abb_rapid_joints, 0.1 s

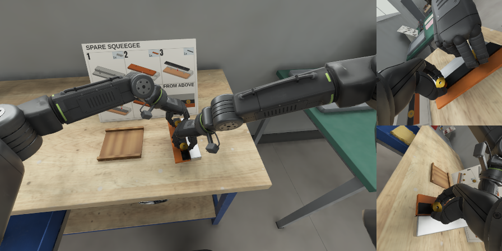R joints 107 36 -123 120 70 -27 29, 439 -24 962, 1 2 -100, 42 91 3, 18, tips 13 25 104, 19 57 105, 6 55 105, -9 36 47, -18 35 43. L joints 81 27 -90 84 103 -51 -33, 538 -8 961, 0 -3 -100, -12 99 -3, 19, tips 11 -23 104, 18 -55 105, 5 -54 105, -9 -36 47, -18 -35 43. Torso joints 748. Base. Head -5 49. Camera 134 -8 1415, 65 -6 -76, -9 -100 0
T_ROB_R: MoveAbsJ [106.7,36.2,-123.3,119.6,70.2,-27.1,29.4], vmax, fine, tool0;
T_ROB_R: g_MoveTo 18.3;
T_ROB_R: Set_thumb [13.5,25.4,104.2];
T_ROB_R: Set_index [19.5,57.4,105.1];
T_ROB_R: Set_middle [5.6,55.3,104.6];
T_ROB_R: Set_ring [-8.9,36.1,46.8];
T_ROB_R: Set_little [-18.3,35.3,42.9];
T_ROB_L: MoveAbsJ [81.4,27.1,-90.2,84.2,102.9,-51.1,-33.4], vmax, fine, tool0;
T_ROB_L: g_MoveTo 18.5;
T_ROB_L: Set_thumb [11.5,-23.2,104.0];
T_ROB_L: Set_index [18.3,-55.0,105.2];
T_ROB_L: Set_middle [4.6,-53.7,105.1];
T_ROB_L: Set_ring [-8.7,-35.9,47.0];
T_ROB_L: Set_little [-18.3,-34.8,42.5];
Set_torso [748.0];
Set_base [0.0,0.0,0.0];
Set_head [-5.1,48.8];

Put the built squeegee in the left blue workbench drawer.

T_ROB_R: MoveAbsJ [106.9,36.0,-123.3,119.6,70.5,-27.2,29.4], vmax, fine, tool0;
T_ROB_R: g_MoveTo 3.0;
T_ROB_R: Set_thumb [16.6,55.6,90.1];
T_ROB_R: Set_index [17.3,41.3,100.1];
T_ROB_R: Set_middle [5.3,45.0,100.4];
T_ROB_R: Set_ring [-9.1,36.3,46.4];
T_ROB_R: Set_little [-18.0,35.3,43.1];
T_ROB_L: MoveAbsJ [81.5,27.3,-90.2,84.6,102.7,-51.0,-32.9], vmax, fine, tool0;
T_ROB_L: g_MoveTo 3.2;
T_ROB_L: Set_thumb [17.6,-53.4,90.9];
T_ROB_L: Set_index [17.0,-38.0,98.6];
T_ROB_L: Set_middle [4.3,-40.0,98.7];
T_ROB_L: Set_ring [-9.0,-35.3,46.8];
T_ROB_L: Set_little [-18.0,-34.8,42.4];
Set_base [-2.3,5.6,0.0];
Set_head [-5.2,48.7];
